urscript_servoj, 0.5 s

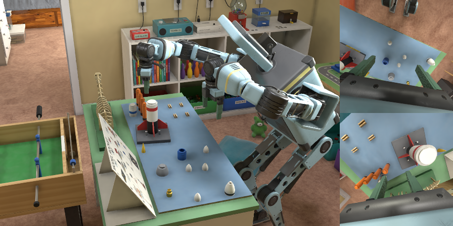R joints 140 45 -89 73 97 -104 56, 605 -347 230, 0 0 -100, 45 89 -1, 52. L joints 148 21 -87 100 -67 97 -99, 455 45 262, 0 0 -100, 0 100 0, 110. Torso joints 278. Base. Camera 1272 1357 1096, -37 -79 -48, -91 42 0
servoj([2.4433, 0.7861, -1.5535, 1.2814, 1.6908, -1.8219, 0.9836]) # right
rq_move(135) # right
servoj([2.5798, 0.3590, -1.5142, 1.7396, -1.1685, 1.6938, -1.7250]) # left
rq_move(0) # left
set_torso([0.278])
set_base([0.000, 0.000, 0.0000])

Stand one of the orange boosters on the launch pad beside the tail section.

servoj([2.3193, 0.9336, -1.5833, 1.3472, 1.6253, -1.6846, 1.3082]) # right
rq_move(157) # right
servoj([2.5778, 0.3596, -1.5156, 1.7410, -1.1696, 1.6929, -1.7250]) # left
